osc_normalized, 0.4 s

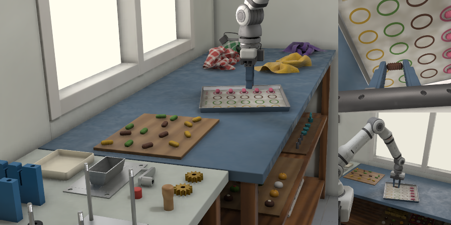R 359 -451 71, 0 1 -100, -27 -96 -1, 32. Base. Camera 609 1238 490, 1 -96 -29, -100 0 -5

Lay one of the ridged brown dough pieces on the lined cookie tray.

[-0.406, -0.321, -0.119, 0.010, 0.000, 0.192, 0.43, 0.000, 0.000, 0.000]
